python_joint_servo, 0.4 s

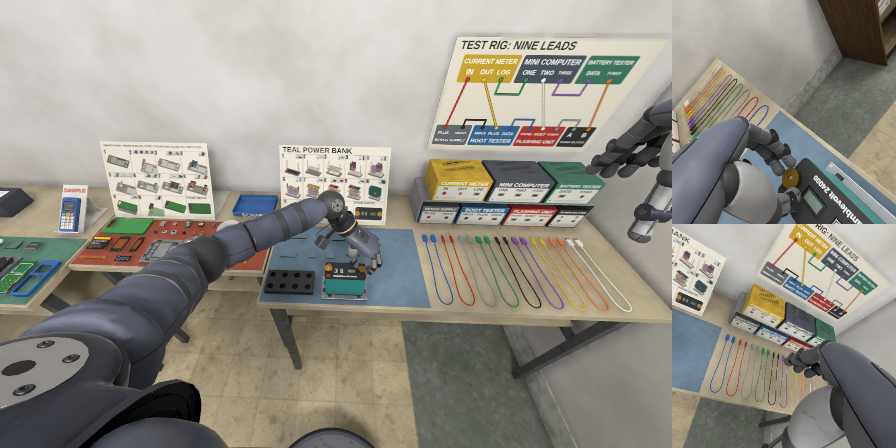R joints 113 53 -69 120 -93 102 -114, 445 -192 560, 0 0 -100, 100 0 0, 96, tips 15 -12 123, 21 106 124, 4 106 125, -13 107 122, -28 104 102. L joints 51 29 -60 72 88 -68 -63, 556 105 123, 0 1 -100, 2 100 1, 20, tips 14 -30 123, 24 -65 125, 6 -64 125, -10 -41 60, -22 -40 55. Torso joints 879. Base. Camera 126 29 739, 66 24 -71, 34 -94 0
right.servo_j([1.972, 0.918, -1.210, 2.098, -1.616, 1.786, -1.993])
right.gripper.move(0.096)
right.move_thumb(0.015, -0.012, 0.123)
right.move_index(0.021, 0.106, 0.124)
right.move_middle(0.004, 0.106, 0.125)
right.move_ring(-0.013, 0.107, 0.122)
right.move_little(-0.028, 0.104, 0.102)
left.servo_j([0.894, 0.501, -1.049, 1.250, 1.528, -1.189, -1.104])
left.gripper.move(0.020)
left.move_thumb(0.014, -0.030, 0.123)
left.move_index(0.024, -0.065, 0.125)
left.move_middle(0.006, -0.064, 0.125)
left.move_ring(-0.010, -0.041, 0.060)
left.move_little(-0.022, -0.040, 0.055)
torso.move(0.879)
base.move(0.000, 0.000, 0.000)

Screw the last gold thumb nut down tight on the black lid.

right.servo_j([1.971, 0.921, -1.211, 2.101, -1.617, 1.785, -1.993])
left.servo_j([0.636, 0.547, -0.859, 1.616, 0.848, -1.034, -0.061])
left.gripper.move(0.022)
left.move_thumb(0.015, -0.028, 0.123)
left.move_index(0.024, -0.066, 0.125)
left.move_middle(0.006, -0.066, 0.125)
left.move_ring(-0.010, -0.041, 0.062)
left.move_little(-0.022, -0.040, 0.057)
